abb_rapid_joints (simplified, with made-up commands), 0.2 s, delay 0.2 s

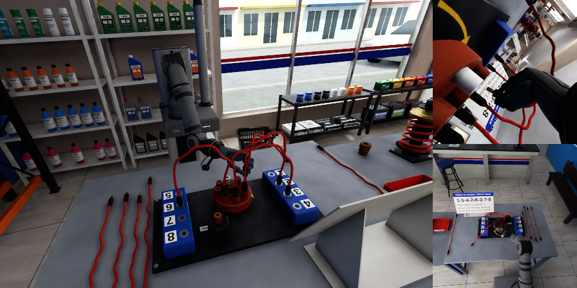R joints 5 54 10 96 130 57 112, 653 144 138, 99 9 -12, -9 100 0, 10, tips 13 27 104, 18 49 106, 3 50 105. Torso joints 572. Base. Camera 1152 -55 531, -86 19 -48, 24 97 -5
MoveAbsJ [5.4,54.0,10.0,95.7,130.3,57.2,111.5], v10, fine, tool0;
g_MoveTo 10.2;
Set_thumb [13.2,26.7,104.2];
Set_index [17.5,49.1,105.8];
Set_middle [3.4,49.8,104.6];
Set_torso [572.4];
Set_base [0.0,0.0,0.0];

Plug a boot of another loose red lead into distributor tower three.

MoveAbsJ [5.8,54.3,10.4,94.2,126.7,52.4,119.9], v50, fine, tool0;
g_MoveTo 0.0;
Set_thumb [15.2,42.7,99.2];
Set_index [16.7,36.0,100.9];
Set_middle [3.3,45.0,102.8];
Set_base [-0.2,-0.1,0.0];
